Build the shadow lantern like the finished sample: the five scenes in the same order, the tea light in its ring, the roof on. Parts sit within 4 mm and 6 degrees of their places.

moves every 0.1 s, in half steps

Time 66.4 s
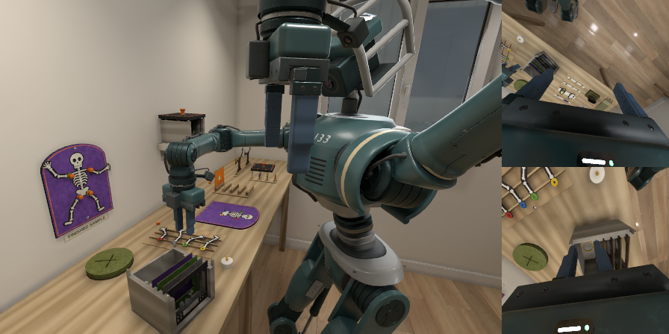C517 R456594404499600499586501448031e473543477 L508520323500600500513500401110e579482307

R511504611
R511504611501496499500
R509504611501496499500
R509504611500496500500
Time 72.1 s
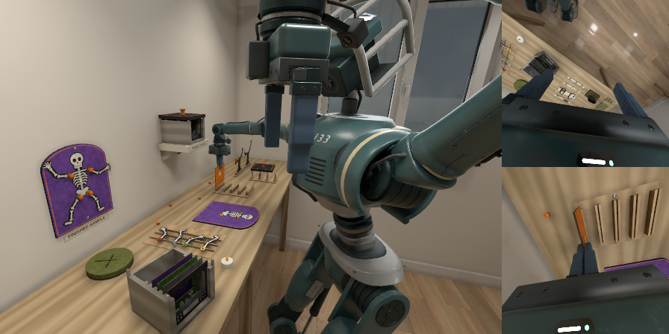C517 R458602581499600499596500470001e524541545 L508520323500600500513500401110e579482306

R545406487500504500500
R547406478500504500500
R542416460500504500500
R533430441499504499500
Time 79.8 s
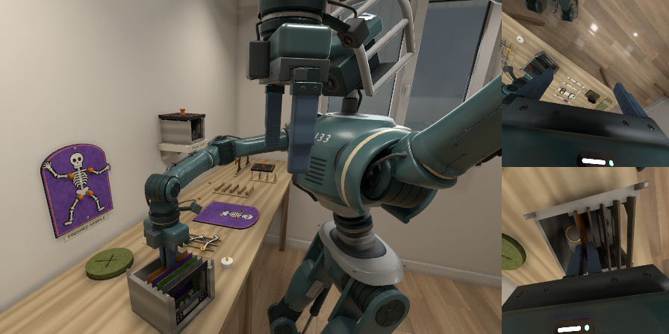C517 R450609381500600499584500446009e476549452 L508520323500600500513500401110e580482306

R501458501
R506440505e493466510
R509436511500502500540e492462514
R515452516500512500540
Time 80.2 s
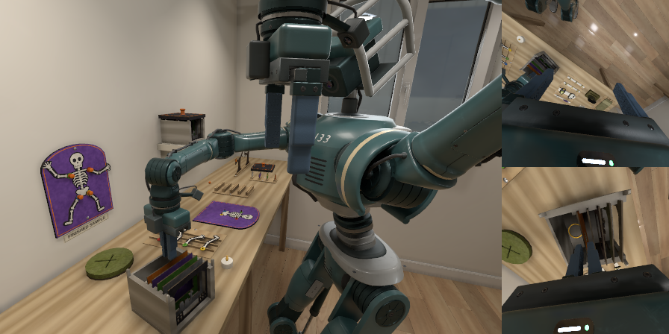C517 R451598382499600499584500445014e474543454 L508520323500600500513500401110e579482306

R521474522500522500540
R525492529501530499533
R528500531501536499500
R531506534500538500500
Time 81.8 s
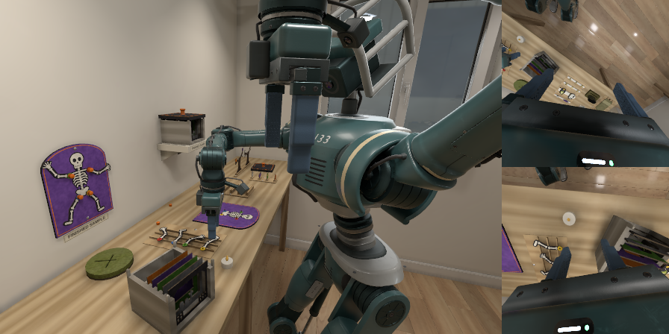C517 R475598409499600500497500400056e474545484 L508520323500600500513500401110e579482307

R528516531501536499500
R527526530500532497500
R525536529500528500500
R522556523500518500500
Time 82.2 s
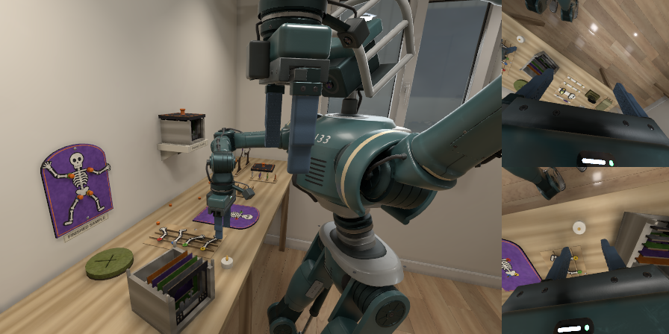C517 R481604416499600500473500404056e475548491 L508520323500600500513500401110e579482307

R518570516
R509564511e507526507
R503546506
R500524500
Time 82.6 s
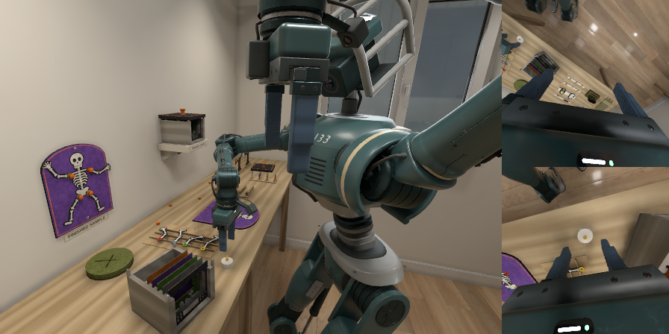C517 R483616418500600500470500405056e477554493 L508520323500600500513500401110e579482307

hold
hold
hold
R497518500
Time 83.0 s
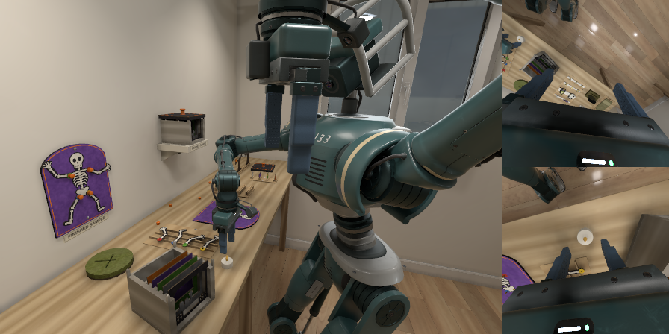C517 R483617418500600500470500405056e477555493 L508520323500600500513500401110e580482307

R496538502
R499552501
R499554501
R500550500
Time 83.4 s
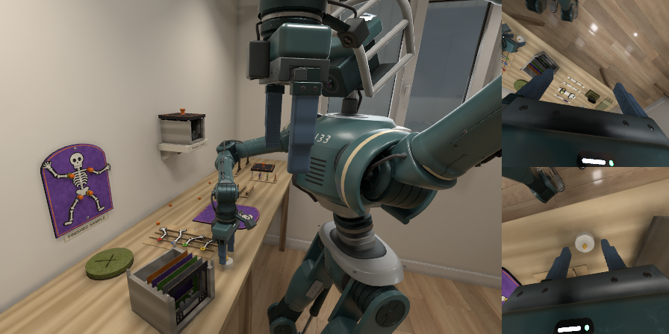C517 R482628418500600500470500405056e478560492 L508520323500600500513500401110e580482307

R500540500
R500522500
hold
hold
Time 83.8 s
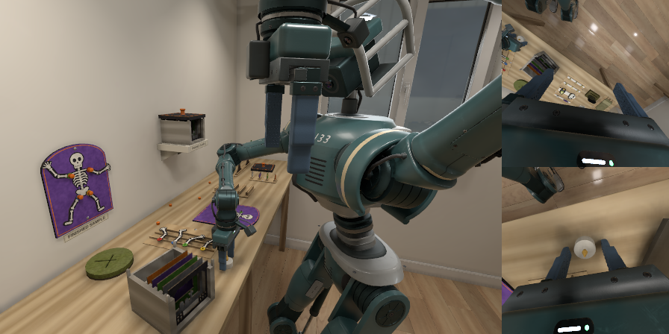C517 R482632418500600500470500404056e479563492 L508520323500600500513500401110e579482307

R500500500500500500460
R500500500500500500460
R500500500500500500460
R500500500500500500460
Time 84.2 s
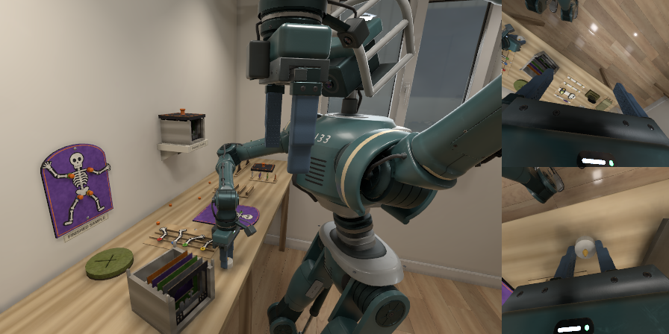C517 R482632418500600500470500404035e479563492 L508520323500600500513500401110e579482307

hold
hold
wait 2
R500480500
R500458500
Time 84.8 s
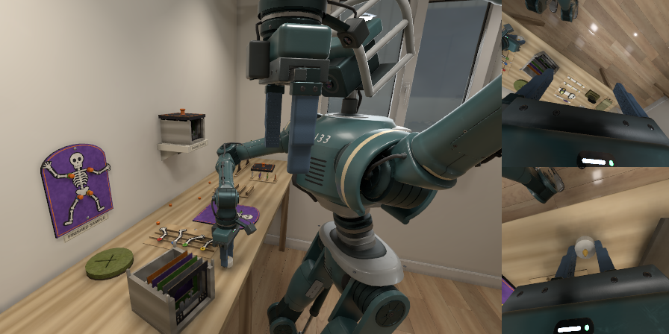C517 R482629418500600500470500404034e479562492 L508520323500600500513500401110e579482307

R500436500e490462505
R499420499
R493408493
R487406488
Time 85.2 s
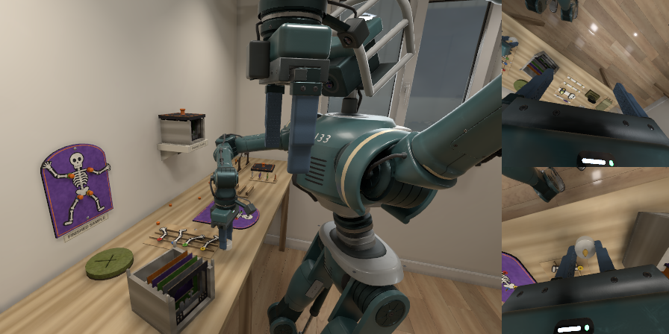C517 R482612418500600500470500404034e477554493 L508520323500600500513500401110e579482306

R471410476500502500500
R455422464500506500500
R440442450500512500500
R431464442500516500500
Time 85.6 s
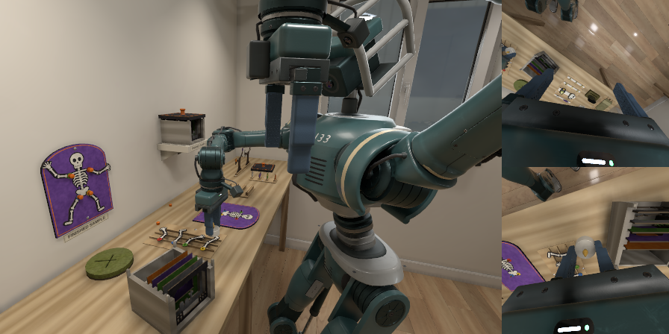C517 R472598409500600500465500406034e474546486 L508520323500600500513500401110e580482306

R430482440500518500500e491484440
R431494442499518501500e493488439
R430500440499518501500e496492431
R425502439499518501500
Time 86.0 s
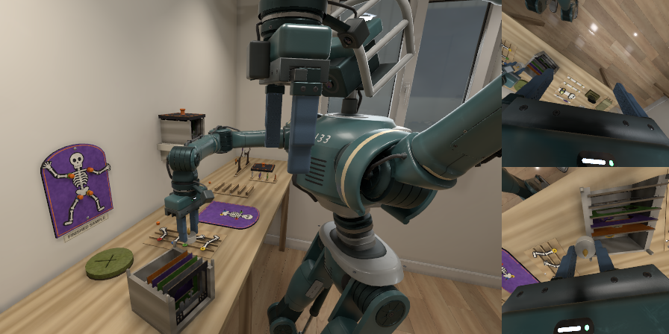C517 R457596397501600500453500412034e473544472 L508520323500600500513500401110e580482307

R427502441499516501500
R437506447500512503500
R452510461500508503500
R465512473
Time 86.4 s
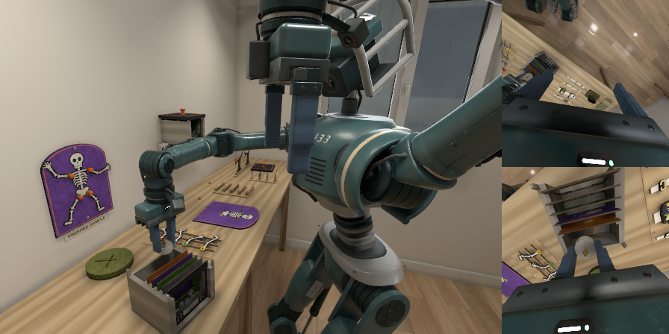C517 R445597387500600500446500416034e474543457 L508520323500600500513500401110e579482307

R481510488
R494506495
hold
R500500500
R500502500
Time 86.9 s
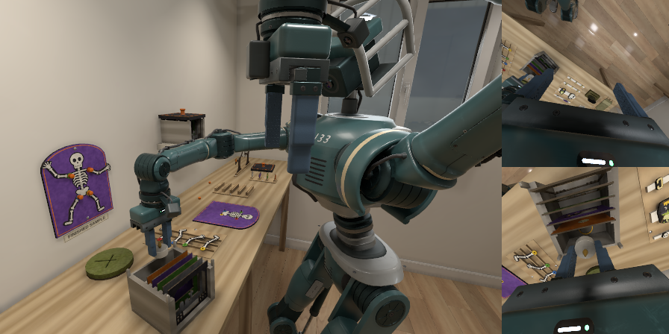C517 R443598385500600500446499416034e475544454 L508520323500600500513500401110e579482307

R500520500
R499544499
R499566499
R500580500
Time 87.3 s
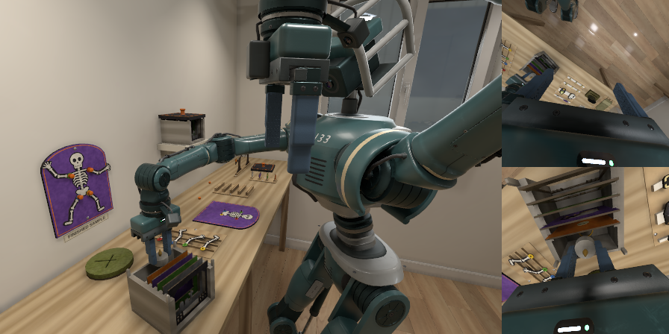C517 R443606385500600500446500416034e475548453 L508520323500600500513500401110e579482307

R501586501e508538497
R500582500e510534493
R500566500
R500548500
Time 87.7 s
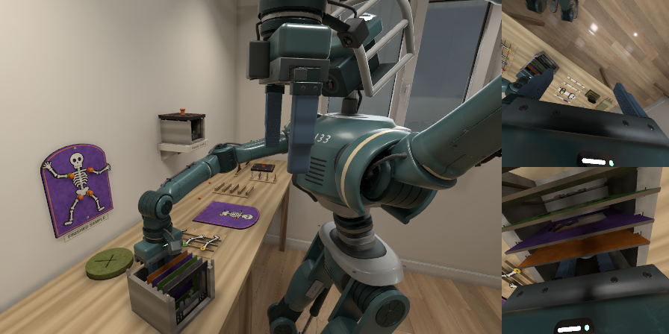C517 R443623385500600500446500416034e477556452 L508520323500600500513500401110e579482307

R500526500
hold
hold
hold
R500502500
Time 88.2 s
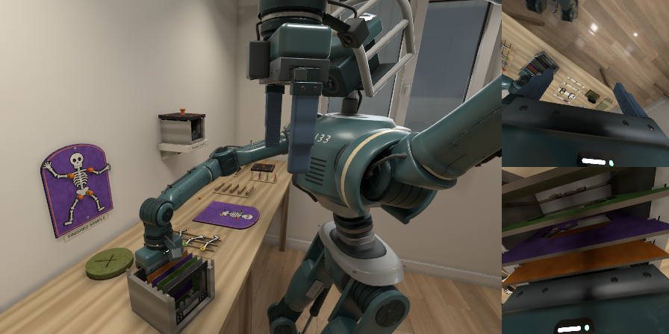C517 R443626385500600500446499416034e478558451 L508520323500600500513500401110e579482307

R500506500
R500512500
R500512500
R500512500
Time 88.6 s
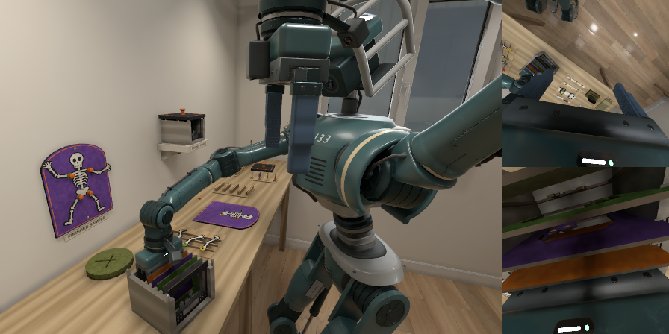C517 R443628385500600500446500416034e478559451 L508520323500600500513500401110e579482307

R500510500
R500508500
hold
R500500500
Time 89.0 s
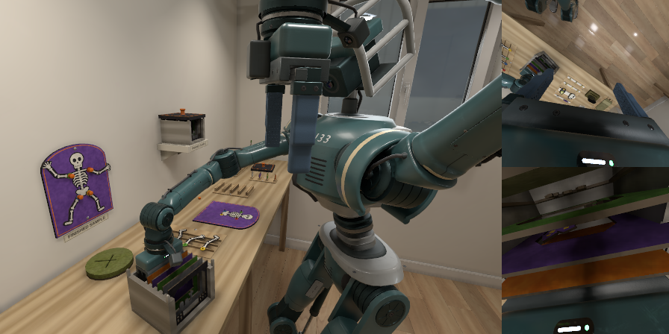C517 R443629385500600500446500416034e478559450 L508520323500600500513500401110e579482307

hold
hold
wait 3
R500500500500500500516
hold
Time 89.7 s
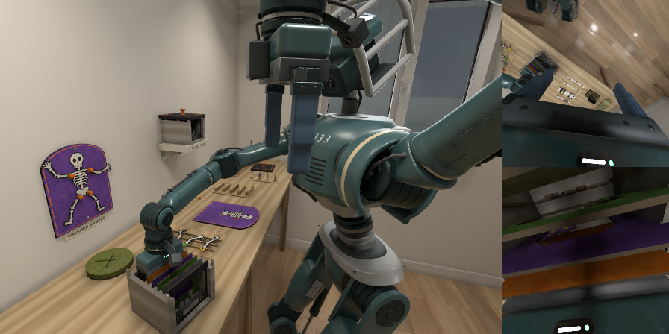C517 R443629385500600500446499416045e478559451 L508520323500600500513500401110e579482307

hold
hold
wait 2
R500478500
R500454500
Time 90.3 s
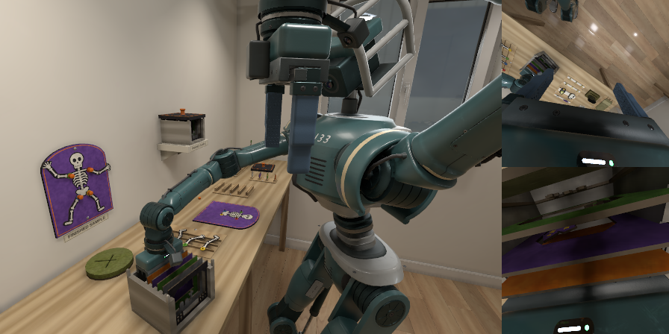C517 R443628385500600500446500416050e478559451 L508520323500600500513500401110e579482307

R499424501
R499408501
R500394500
R500396503500500500506e489444512
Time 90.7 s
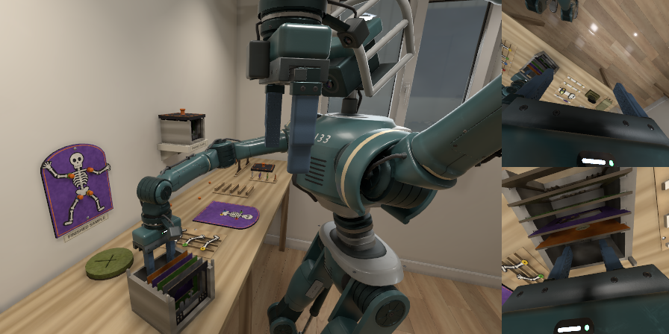C517 R443609386499600499446499416050e475550454 L508520323500600500513500401110e579482307

R503408514e490448523
R508430529
R514460556501498499500
R517482581501496499500
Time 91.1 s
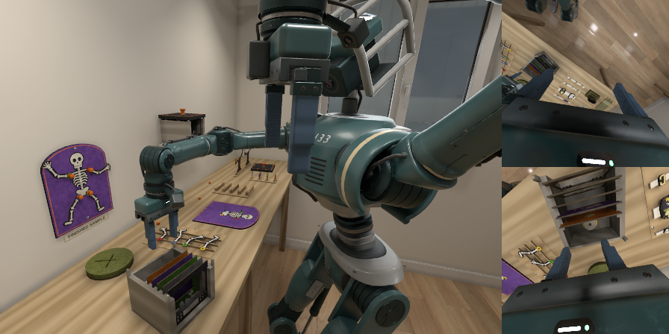C517 R445594392499600500446499416056e473542462 L508520323500600500513500401110e579482306

R521496598500494500500
R524500607499494499500e505502616
R526504611500496497500e513502613
R526504611501496499500e521500610
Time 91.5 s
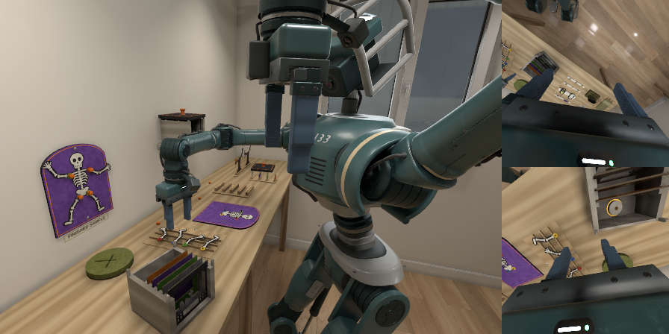C517 R450593414499600499450499414056e474543485 L508520323500600500513500401110e579482306

R526504611501494499500
R526502611501494499500
R526502611501494499500
R526502611
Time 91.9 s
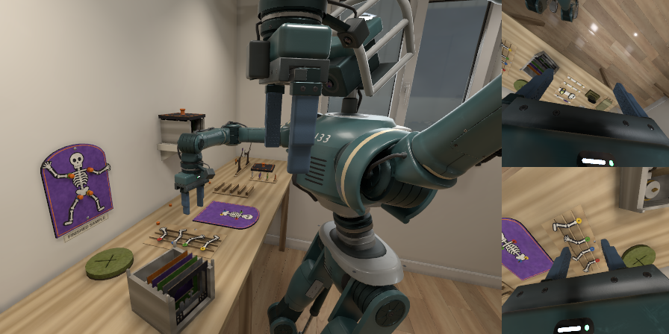C517 R455594437499600499453499412056e481544508 L508520323500600500513500401110e580482306

R524502609501496499500
R524502609501494499500
R524502609500494500500
R524502609500496500500e581486580
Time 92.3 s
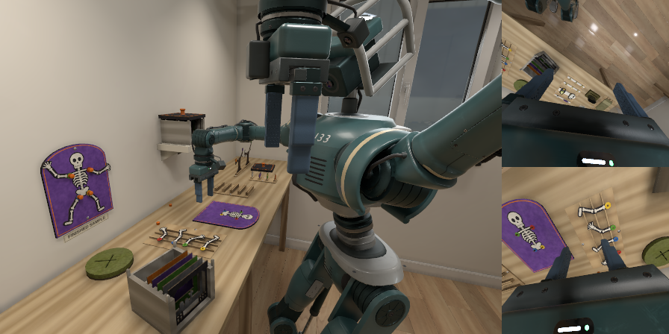C517 R460594460499600499456499410056e496543527 L508520323500600500513500401110e580482306

R524502609501496499500
R524500609501494499500
R526500611501494499500
R526502611500496500500
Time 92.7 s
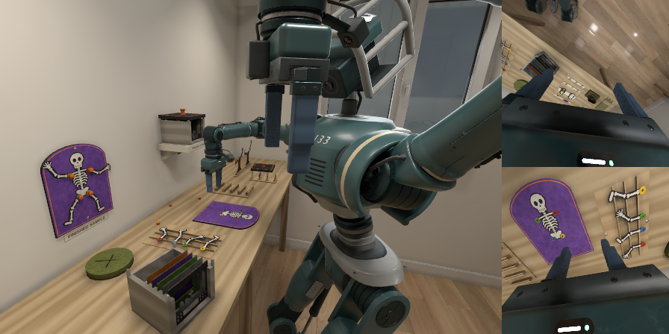C517 R465594483500600499460499408056e515541540 L508520323500600500513500401110e579483307

R524502609500496500500
R523500611501494501500
R524500609503494500500
R526502611501496499500
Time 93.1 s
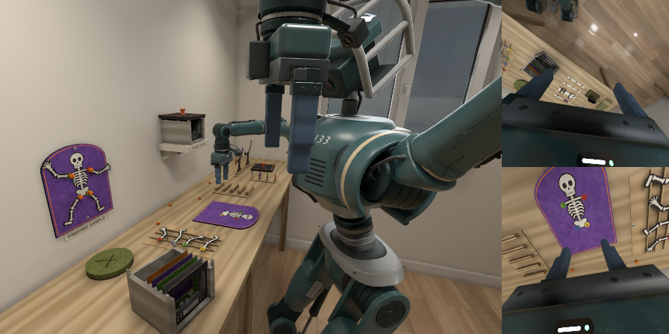C517 R471595506499600500463499407056e534539547 L508520323500600500513500401110e579483307

R524502609501496499500
R524502609500494500500
R524500609500494500500
R526500611
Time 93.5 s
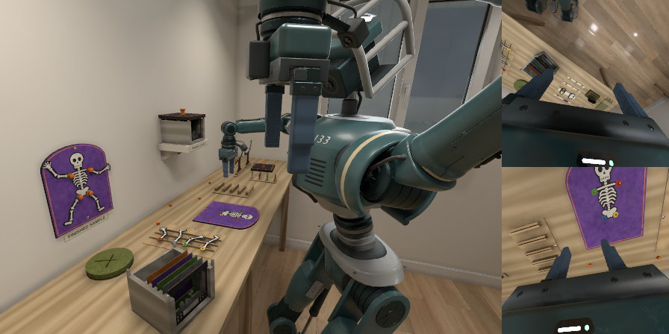C517 R476595530500600499467499406056e549537549 L508520323500600500513500401110e579483307

R526502611503496500500
R524502609503494500500
R524500609500494500500e525498499
R524500609500494500500e517502499
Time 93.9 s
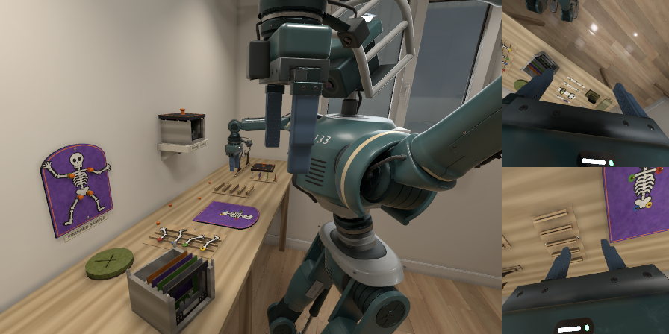C517 R481595553500600499470499405056e556535549 L508520323500600500513500401110e579482307

R526502611503494500500e511504500
R524502609503494500500
R524502609
R525502608500496500500
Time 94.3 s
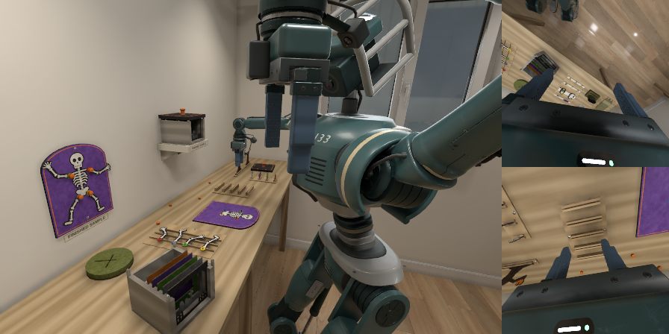C517 R486595576499600500473499404056e556536549 L508520323500600500513500401110e580482306

R522500602501494499500
R521500593501494499500
R516502572
R510500551501498501500
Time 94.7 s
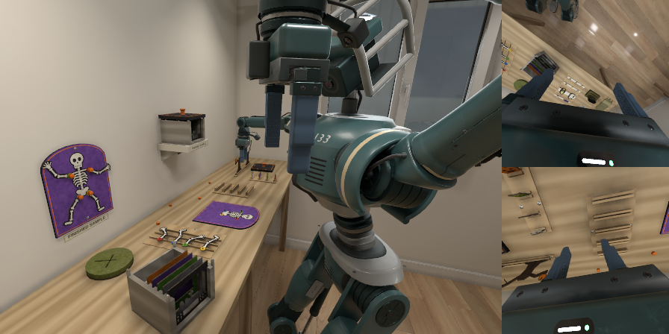C517 R491596595500600499476499403056e550537549 L508520323500600500513500401110e580482306

R504500525
hold
R499500501
hold
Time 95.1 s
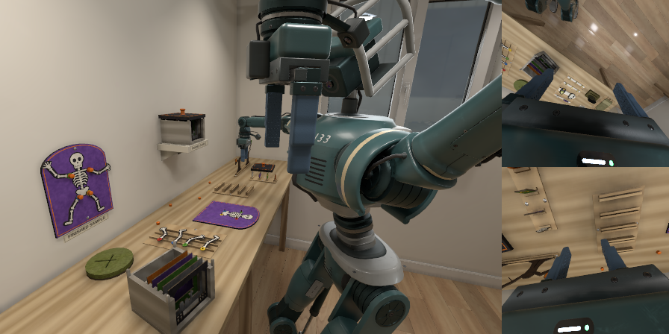C517 R491596599499600500477500403056e548537549 L508520323500600500513500401110e580482306

hold
R499500499
B499498500
B497495500
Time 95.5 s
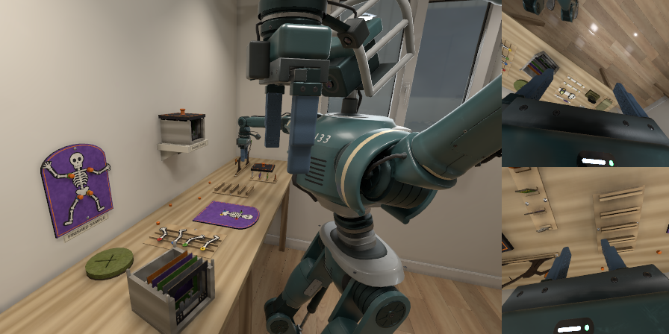C517 R491596599499600500477500403056e548537549 L508520323500600500513500401110e580482307

B495490500
B492486500
B490483500
B488479500
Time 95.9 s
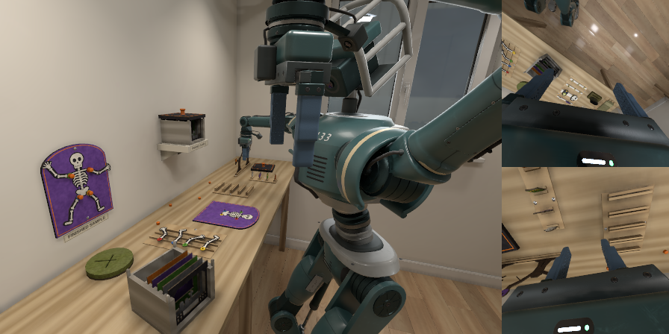C517 R494596605499600500477500403056e550537555 L511520330500600500513500401110e582482312

B487476500
B485473501
B483470501
B481467500
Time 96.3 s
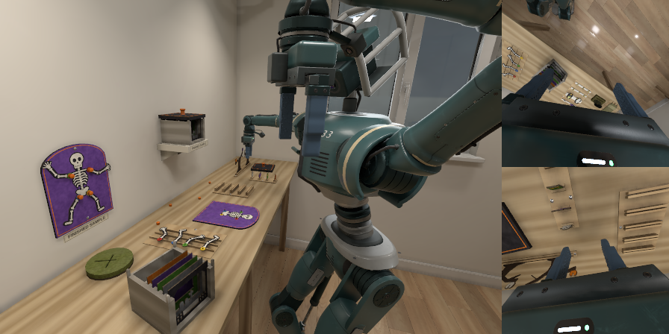C517 R499596618499600500477500403056e555537567 L516520342500600500513500401110e587482324

B480465500
B480464500
B479462501
B478461500
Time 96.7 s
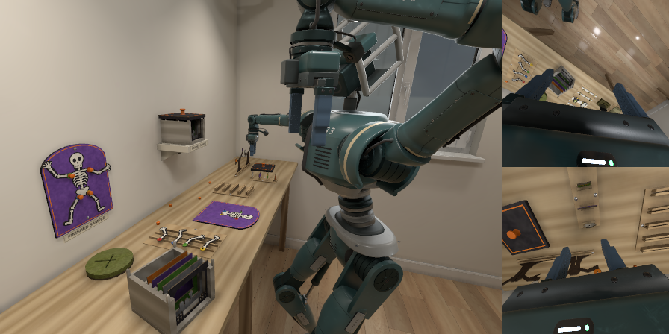C517 R505596634499600500477500403056e561537583 L523520359500600500513500401110e593482340

B477460500
B478460500
B478461501
B478461501
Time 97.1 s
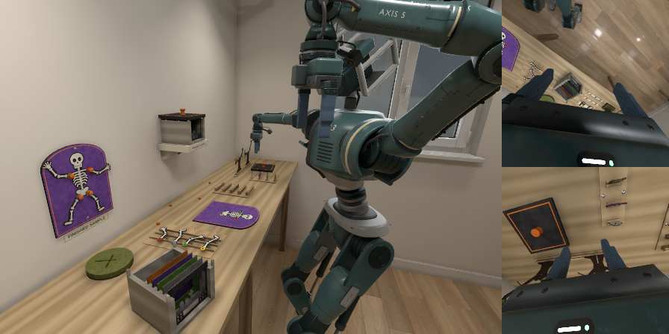C517 R512596652499600500477500403056e568537601 L530520376500600500513500401110e601482358

B478462500
B479463500
B481465500
B482468501
